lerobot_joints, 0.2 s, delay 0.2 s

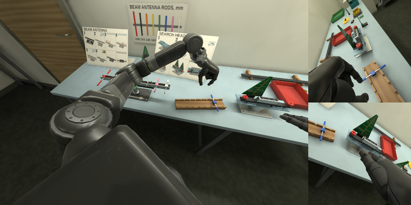R joints 65 48 -47 120 -120 93 -140, 456 -189 177, -6 -2 -100, 96 27 -7, 30, tips 56 104 75, 27 145 95, 5 153 102, -18 145 97, -40 122 86. L joints 67 40 -48 89 81 -75 -10, 548 160 164, -4 -10 -99, -64 76 -5, 13, tips 14 -27 124, 15 -66 126, 7 -43 74, -10 -40 66, -21 -40 59. Torso joints 297. Base. Head 45 50. Camera 65 54 541, 42 45 -79, 70 -71 -3
{"right_j1.pos": 64.5, "right_j2.pos": 48.4, "right_j3.pos": -46.8, "right_j4.pos": 119.7, "right_j5.pos": -119.9, "right_j6.pos": 93.2, "right_j7.pos": -139.5, "right_grip.pos": 32, "right_thumb_x.pos": 55.8, "right_thumb_y.pos": 103.8, "right_thumb_z.pos": 74.6, "right_index_x.pos": 26.8, "right_index_y.pos": 145.1, "right_index_z.pos": 95.3, "right_middle_x.pos": 4.7, "right_middle_y.pos": 153.4, "right_middle_z.pos": 102.0, "right_ring_x.pos": -17.5, "right_ring_y.pos": 144.8, "right_ring_z.pos": 97.4, "right_little_x.pos": -39.6, "right_little_y.pos": 122.1, "right_little_z.pos": 86.5, "left_j1.pos": 67.0, "left_j2.pos": 40.0, "left_j3.pos": -47.7, "left_j4.pos": 88.8, "left_j5.pos": 81.4, "left_j6.pos": -75.2, "left_j7.pos": -10.2, "left_grip.pos": 13, "left_thumb_x.pos": 14.5, "left_thumb_y.pos": -26.9, "left_thumb_z.pos": 124.1, "left_index_x.pos": 15.1, "left_index_y.pos": -66.4, "left_index_z.pos": 125.5, "left_middle_x.pos": 6.7, "left_middle_y.pos": -43.2, "left_middle_z.pos": 73.5, "left_ring_x.pos": -10.1, "left_ring_y.pos": -40.0, "left_ring_z.pos": 65.7, "left_little_x.pos": -21.3, "left_little_y.pos": -39.5, "left_little_z.pos": 59.0, "t1.pos": 296.7, "forward.pos": 0.0, "left.pos": 0.0, "turn_left.pos": 0.0, "pan.pos": 44.7, "tilt.pos": 50.4}

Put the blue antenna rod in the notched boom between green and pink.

{"right_j1.pos": 64.3, "right_j2.pos": 34.6, "right_j3.pos": -54.2, "right_j4.pos": 116.0, "right_j5.pos": -125.4, "right_j6.pos": 90.4, "right_j7.pos": -143.0, "right_grip.pos": 32, "right_thumb_x.pos": 56.0, "right_thumb_y.pos": 103.6, "right_thumb_z.pos": 74.5, "right_index_x.pos": 26.7, "right_index_y.pos": 145.4, "right_index_z.pos": 95.2, "right_middle_x.pos": 4.8, "right_middle_y.pos": 153.0, "right_middle_z.pos": 102.3, "right_ring_x.pos": -17.7, "right_ring_y.pos": 144.5, "right_ring_z.pos": 97.5, "right_little_x.pos": -40.7, "right_little_y.pos": 123.9, "right_little_z.pos": 83.6, "left_j1.pos": 66.9, "left_j2.pos": 27.7, "left_j3.pos": -51.4, "left_j4.pos": 77.0, "left_j5.pos": 73.6, "left_j6.pos": -67.6, "left_j7.pos": -7.9, "left_grip.pos": 14, "left_thumb_x.pos": 14.6, "left_thumb_y.pos": -26.7, "left_thumb_z.pos": 124.1, "left_index_x.pos": 14.9, "left_index_y.pos": -65.5, "left_index_z.pos": 125.5, "left_middle_x.pos": 6.6, "left_middle_y.pos": -43.4, "left_middle_z.pos": 73.8, "left_ring_x.pos": -10.1, "left_ring_y.pos": -40.0, "left_ring_z.pos": 65.7, "left_little_x.pos": -21.0, "left_little_y.pos": -39.5, "left_little_z.pos": 59.1, "t1.pos": 297.3, "forward.pos": -0.1, "left.pos": 0.0, "turn_left.pos": 0.0, "pan.pos": 44.7, "tilt.pos": 50.4}
